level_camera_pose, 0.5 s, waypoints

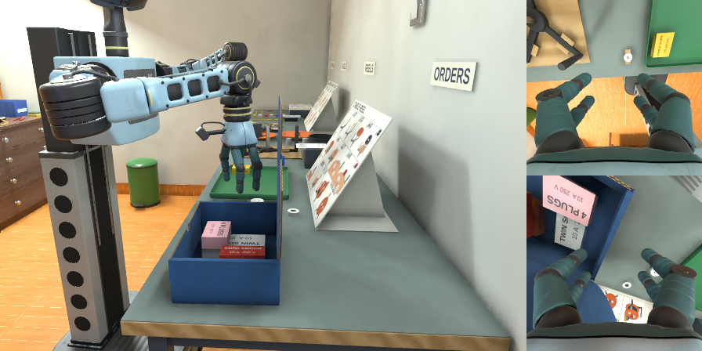R -49 253 789, 4 100 0, -40 1 92, 71, tips 19 -43 131, 19 44 131, -19 44 131, -19 -44 131. L -100 189 1395, 0 100 0, -13 0 -99, 59, tips 19 38 131, 19 -38 131, -19 -38 131, -19 38 131. Base. Camera 379, 0 29 96, 100 -1 0
R488563447504600500460501592071t500500500i500500500m500500500r500500500 L475547599500600500487500401059t500500500i500500500m500500500r500500500 B500500500

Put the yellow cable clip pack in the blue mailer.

R487566500504600506419500559071r500499500 L475547599500600500487500401060
